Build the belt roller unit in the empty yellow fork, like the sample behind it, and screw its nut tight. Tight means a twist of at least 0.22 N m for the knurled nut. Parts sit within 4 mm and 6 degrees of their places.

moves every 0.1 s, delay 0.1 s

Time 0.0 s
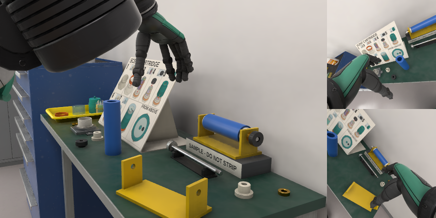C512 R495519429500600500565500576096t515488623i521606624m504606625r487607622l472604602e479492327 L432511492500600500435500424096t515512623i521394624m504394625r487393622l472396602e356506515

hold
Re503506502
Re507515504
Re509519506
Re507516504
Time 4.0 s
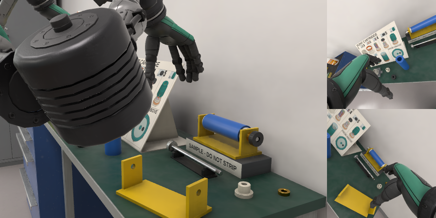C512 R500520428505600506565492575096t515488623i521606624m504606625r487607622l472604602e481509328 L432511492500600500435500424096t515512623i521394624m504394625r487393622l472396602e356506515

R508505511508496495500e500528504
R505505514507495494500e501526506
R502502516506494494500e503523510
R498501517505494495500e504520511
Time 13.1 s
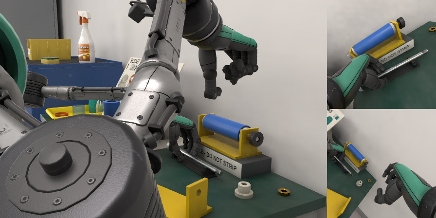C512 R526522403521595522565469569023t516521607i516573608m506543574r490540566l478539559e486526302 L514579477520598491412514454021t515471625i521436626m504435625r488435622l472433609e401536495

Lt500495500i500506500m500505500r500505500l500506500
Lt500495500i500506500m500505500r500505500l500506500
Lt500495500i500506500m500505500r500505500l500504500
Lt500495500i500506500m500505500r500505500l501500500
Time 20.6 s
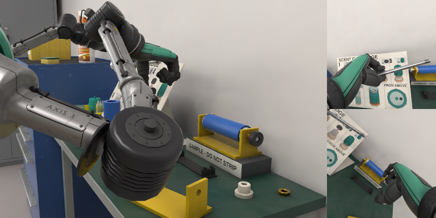C512 R496530455524595520574469560023t516521607i516573608m506543574r490540566l478539559e490536359 L470521526556582488439531428000t515461624i521447626m504448624r488452621l472441609e349521526

B504564501
B505568502
B505571502
B504574502
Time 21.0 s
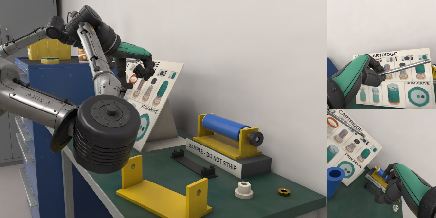C512 R482530475524595520574469560023t516521607i516573608m506543574r490540566l478539559e476536380 L456521545557582488439531427000t515461624i521447626m504448624r488452621l472441609e334521547

B504575502
B505575502
B505575502
B505573502
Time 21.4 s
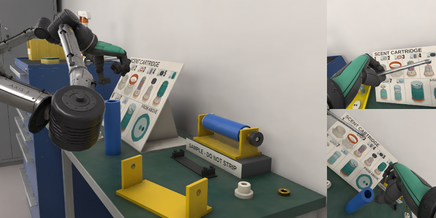C512 R462530503524595520573469560023t516521607i516573608m506543574r490540566l478539559e458536406 L435521574557581488439531427000t515461624i521447626m504448624r488452621l472441609e316521571

B504571502
B504567502
B504564502
B504559501
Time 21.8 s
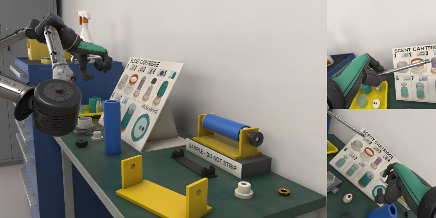C512 R447530525524595520573469561023t516521607i516573608m506543574r490540566l478539559e441536430 L420522595557582488440531427000t515461624i521447626m504448624r488452621l472441609e298521595

B503553501
B503546501
B503540501
B502533501
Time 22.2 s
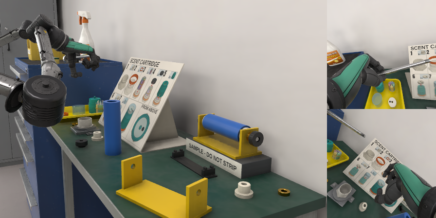C512 R433530545524595520573469561023t516521607i516573608m506543574r490540566l478539559e429536448 L405521615557581488440531426000t515461624i521447626m504448624r488452621l472441609e285521613

B501526501
B501518501
B501509500
hold
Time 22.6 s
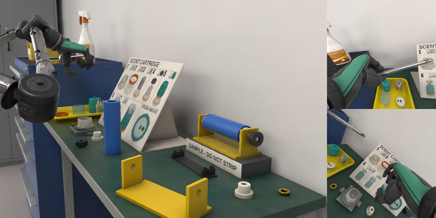C512 R426530553524595520573469561023t516521607i516573608m506543574r490540566l478539559e422536457 L399522623557581488440531426000t515461624i521447626m504448624r488452621l472441609e278521622

hold
hold
hold
R498500501
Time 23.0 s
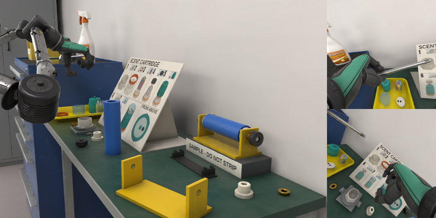C512 R427530552524595520573469561023t516521607i516573608m506543574r490540566l478539559e422536458 L399521622557582489440531426000t515461624i521447626m504448624r488452621l472441609e277521622

R498505503498501500500
R497511506497502501500
R493520513494504501500
R490528519491505502500
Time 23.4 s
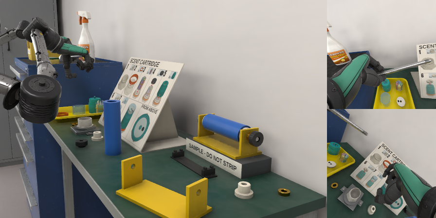C512 R426533554523596517574471561023t516521607i516573608m506543574r490540566l478539559e422536460 L399521622557582489440531426000t515461624i521447626m504448624r488452621l472441609e277521622

R487537525488507502500 Li499510496l500501500
R485543528486508502500
R484546530486508501500
R484546530486508501500
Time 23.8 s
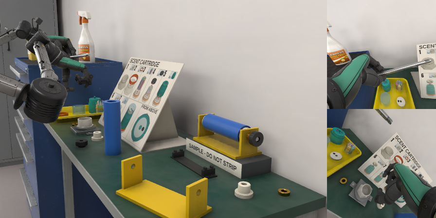C512 R421549564521598498581484557023t516521607i516573608m506543574r490540566l478539559e419540475 L399522623557582489440531426000t515461624i521447625m504448624r488452621l472441609e277521622

R484547529486509501500e483506545
R485546529486509500500e480504544 Ll501501500
R487541526487507500500
R488535522489506500500
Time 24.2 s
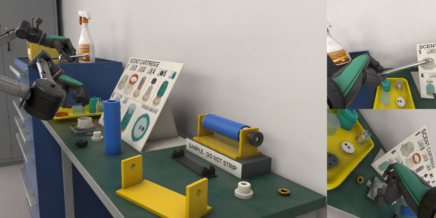C512 R415568575519595475587495548023t516521607i516573608m506543574r490540566l478539559e412543494 L399521623557582489440531426000t515461624i521447625m504448624r488452621l472442610e277521622

R491525515493504500500
R494516510496502500500
R497508505498501500500
hold
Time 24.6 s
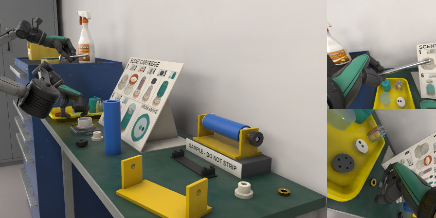C512 R412577580517592465590500544023t516521607i516573608m506543574r490540566l478539559e405544504 L399521623557582489440531426000t515461624i521447625m504448624r488452621l473442610e277521622

hold
hold
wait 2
R500503500
R499507500
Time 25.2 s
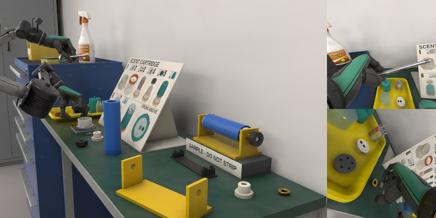C512 R411578581517592465590500544023t516521607i516573608m506543574r490540566l478539559e404544505 L399521623557582489440531426000t515461624i521447625m504448624r488452621l473442610e277521622

R498513500
R498515500
R499513500
R500509500501500500500
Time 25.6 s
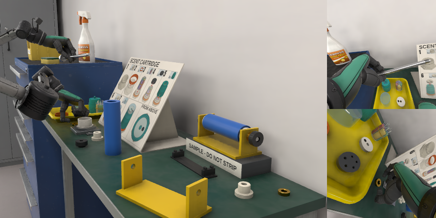C512 R411582581517592464590500544023t516521607i516573608m506543574r490540566l478539559e403546505 L399522623557582489440531426000t515461624i521447625m504448624r488452621l473442610e277521622

R500506500
R500504499
hold
hold
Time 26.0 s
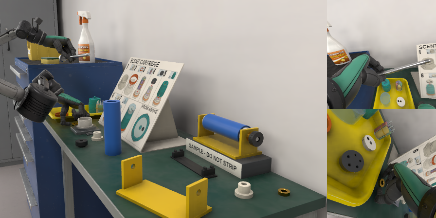C512 R411585581517592465590500544023t516521607i517573607m506543574r490540566l478539559e403547504 L399521622557582489440531426000t515461624i521447625m504448624r488452621l473442610e277521622

Rt501503500i500498501
Rt501505500i500496501
hold
Ri501495501
Rt500502500i500495501
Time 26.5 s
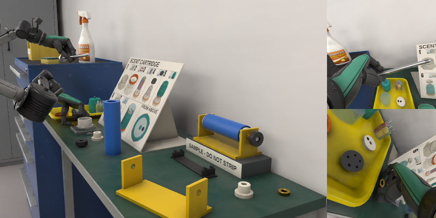C512 R411585581517592466590499544018t517525606i517571607m506543574r490540566l478539559e403547504 L399521623557582489440531426000t515461624i521447625m504448624r488452621l473442610e277521622

hold
Rt500502500i500495501
Rt501502500i501495501
Rt501502500
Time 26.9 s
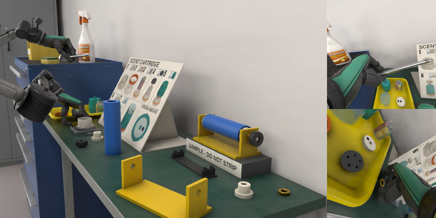C512 R411585581517592466590499544014t517526606i517567607m506543574r490540566l478539559e403547504 L399521623557582489440531426000t515461624i521447625m504448624r488452621l473442610e277521622

Rt500499500i500499500
Rt500501499i500498499m500500499r500500499l500500499
Rt500504498i501496498m500500497r500500497l501500497
Rt500505498i501495498
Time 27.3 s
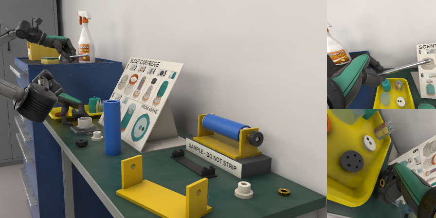C512 R411585581517592466590499544012t517527606i518565607m506543574r490540566l478539559e403547504 L399521623557582489440531426000t515461624i521447625m504448624r488452621l473442610e277521622

Rm500500497r500500497
Rt501505499i501494499m500500497r500500497l501501497
Rm500500497
Rm500500497r500500497
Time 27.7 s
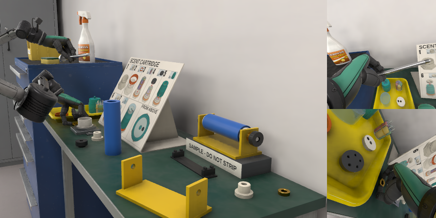C512 R411585581517592466590500544011t517528606i518565607m506544570r490540562l479539556e403547504 L399521623557582489440531426000t515461624i521447625m504448624r488452621l473442610e277521622

Rm500500497r500500497l500500498
R499501500
R499500499t500505498m500500497r500501497l500500498
R499498499
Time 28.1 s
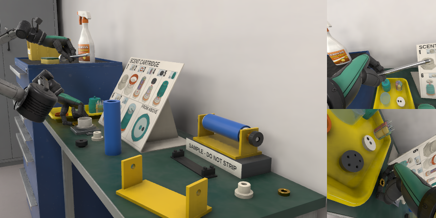C512 R411585581517592466590500544011t517528606i518565607m506544566r490540559l479540553e403547504 L399521622557582489440531426000t515461624i521447625m504448624r488452621l473442610e277521622

R500495499
R500490500t500504498m500501498r499501499l500501499
R500484500t500502499i500497499
R501479500502501501500t500501499m500501500r499501500l500501500e505491501
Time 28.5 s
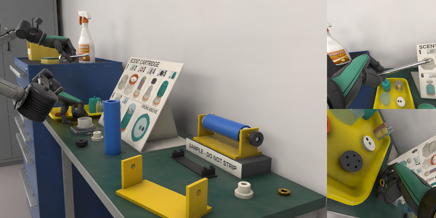C512 R411583581517592465590500544011t517528607i518564608m506544564r490541557l479540552e403547504 L399521623557582489440531426000t515461624i521447625m504448624r488452621l473442610e277521622

R504473501505502505500m500500502r500501501l500500501e510487498
R507467502508503508500m500500503r500500502l500500502e516481495
R510463503512504513500t500502499e520478491
R512461503515505516500t500501499e519482487
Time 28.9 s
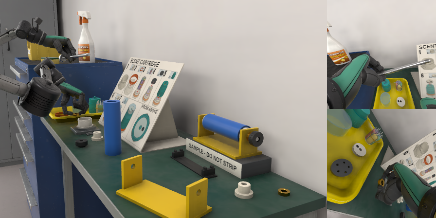C512 R412573582511595471591503542011t518528607i518564608m506544565r490542558l478541552e407542504 L399521623557582489440531426000t515461624i521447625m504448624r488452621l473442610e277521622

R514459504518506519500t500502499e514490486
R514459504518506520500t500501499
R515460504518506521500
R515461504518506521500m500499501
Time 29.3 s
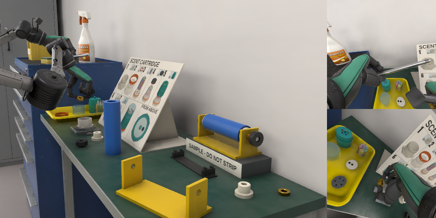C512 R416557584485599493591516537011t518528607i518564608m506545566r490542559l478541553e413537499 L399521623557582489440531426000t515461624i521447625m504448624r488452621l473442610e277521622

R515462505518507521500
R514462505517507521500
R514463505516506521500
R514463505516505522500
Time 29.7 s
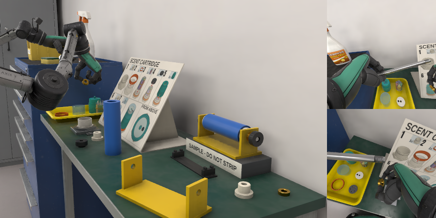C512 R421543587460590517588532535011t518528607i518564608m506544567r490542559l478541553e414536497 L399521623557582489440531426000t515461624i521447625m504448624r488452621l473442610e277521622

R513463505517505522500
R513463505516505522500i501497498
R512467504514505520500t500502499i501496498m500501499
R510472504512504517500t499501499i500497498e501495502
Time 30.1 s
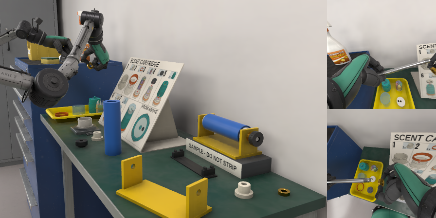C512 R426525590435564541576552539011t518528606i518564608m506544567r490542559l478541553e414535498 L399521623557582489440531426000t515461624i521447625m504448624r488452621l473442610e277521622

R506480503509503512500i500497499e502496499
R504487502506502508500m500500501e503496497
R502493500503501504500e503497496
Re504497495
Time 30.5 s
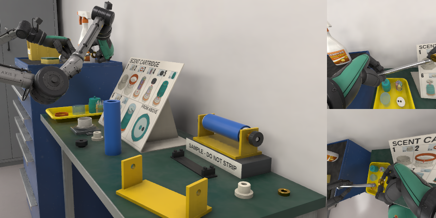C512 R428516592426545551567560544011t517528606i518565608m506545566r490542559l478541553e414533499 L399521623557582489440531426000t515461624i521447625m504448624r488452621l473442610e277521622

hold
hold
R499499500
hold
hold
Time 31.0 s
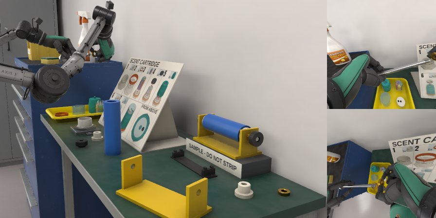C512 R429515592426544551566561544011t517528606i518565608m506544567r490542559l478541553e415533497 L399521623557582489440531426000t515461624i521447625m504448624r488452621l473442610e277521622

hold
hold
hold
R499499499
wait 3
R498499500501499501500
R496499501501497501500
R494500502501496501500
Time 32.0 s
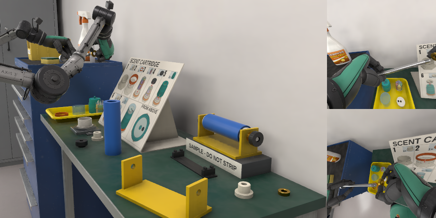C512 R428515592425543551565561545011t517528606i518565608m506544567r490542559l478541553e415533497 L399521623557582489440531426000t515461624i521447625m504448624r488452621l473442610e277521622

R493501502501496501500
R494501502501496501500
R495500501500497501500
R497499501500498501500
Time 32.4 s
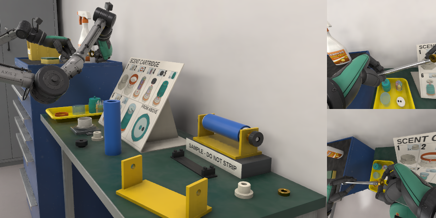C512 R426515593422541547562561549011t517528606i518565608m506544567r490542559l478541553e415533498 L399521623557582489440531426000t515461624i521447625m504448624r488452621l473442610e277521622

hold
hold
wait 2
R498500500501500501500
R498501500502499501500
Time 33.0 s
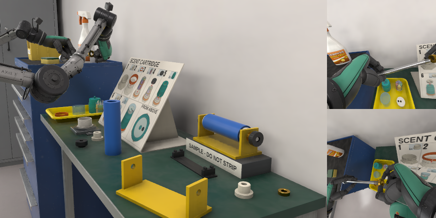C512 R425515594421541546561562550011t517528606i518565608m506544567r490542559l478541553e414533499 L399521623557582489440531426000t515461624i521447625m504448624r488452621l473442610e277521622

R497501501502499502500
R497501502
R496500503
R497500503e502498497
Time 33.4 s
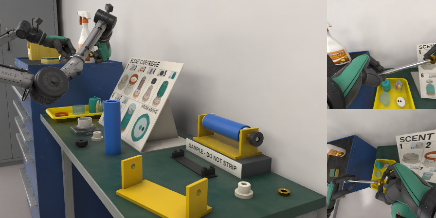C512 R424516594420538546559562552011t517528606i518565608m506544567r490542559l478541553e414534499 L399521623557582489440531426000t515461624i521447625m504448624r488452621l473442610e277521622

R497499503e504496495
R497500502e504497495
R497500502
R497500503
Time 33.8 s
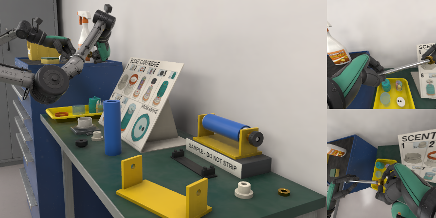C512 R423516596420538546559562552011t517528606i518565608m506544567r490542559l478541553e415533498 L399521623557582489440531426000t515461624i521447625m504448624r488452621l473442610e277521622

R495500504
R494500505
R494500506
R495500506
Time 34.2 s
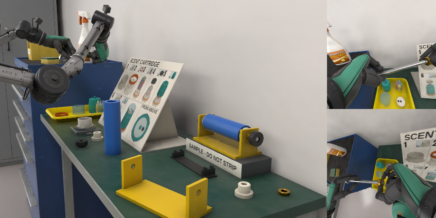C512 R421516597420538546559562552011t517528606i518565608m506544567r490542559l478541553e415533499 L399521623557582489440531426000t515461624i521447625m504448624r488452621l473442610e277521622

R495499505
R496499503
R497498501499500499500 L499500499499500499500t502491497l500501499
R499497500497500497500 L499501499497500497500
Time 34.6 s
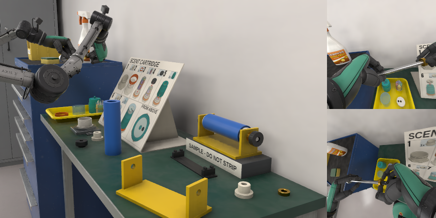C512 R420516599420538546559562552011t517528606i518565608m506544567r490542559l478541553e414533500 L399521623557582489440531426000t515461624i521447625m504448624r488453621l473442610e277521622

R499494500495500495500 L499503500495500495500
R499493501494500494500e505481502 L500503500493500494500
R498492501493500493500e506476501 L500505499492500493500
R499492500492500493500e505476503 L500504499492500493500
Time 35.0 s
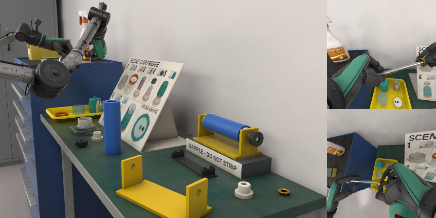C512 R419515600422545543562561548011t517528606i518565608m506544567r490542559l478541553e415528502 L399523622561577483442530424000t515461624i521448625m504448624r488453621l472443609e275522622

R498492500493500494500e502480504 L500504499494500494500
R499495500495500495500e502484504 L500503499495500495500
R499496500497500497500
L499500499
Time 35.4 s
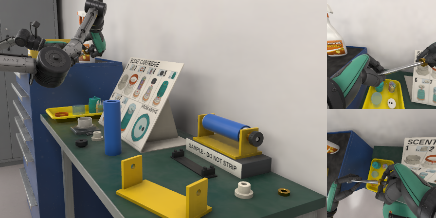C512 R419513600426556539568560542011t517528606i518565608m506544567r490542559l478541553e416520503 L400524622568570477445528421000t515461624i521448625m504448624r488453621l472443609e272524621

hold
R500499500
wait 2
Rt500501500
Rt500501500i500499500
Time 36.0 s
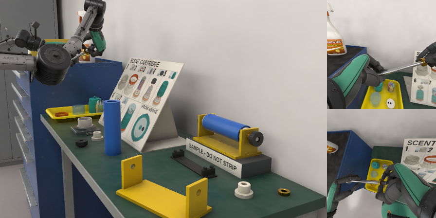C512 R419513600427557538568560542011t517528606i518565608m506544567r490542559l478541553e416519503 L400525622568569476445527421000t515461624i521448625m504448624r488453621l472443609e272524621

Rt500499500i500501500
Rt500498500i500502500
Rt500497500i500502500
Rt499496500i499504500m500500501r500500501l500500501
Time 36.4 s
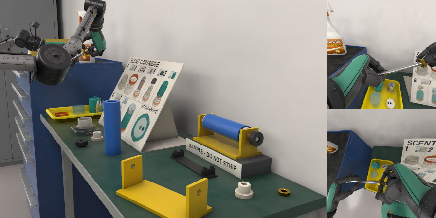C512 R419513600427557538568560542013t517528607i517565608m506544567r490542559l478541553e416519503 L400525622568569476445527421000t514461624i521448625m504448624r488453621l472443609e272524621

Rt499492500i499508500m500499503r500500502l501499502
Rt499494500m500499505l501499504
Rt500496500m500499505r500500502
Rm500500504r500500502l500499504
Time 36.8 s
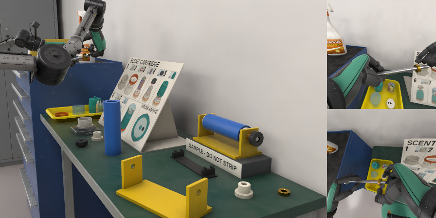C512 R419513600427557538568560542021t516521607i517571608m506544569r490542560l478540555e416519503 L400525622568569476445527421000t514461624i521448625m504448624r488453621l473443609e272524621

Rr500500502
Rr500500502
Rr500500502
R500499499r500500502
R501499498
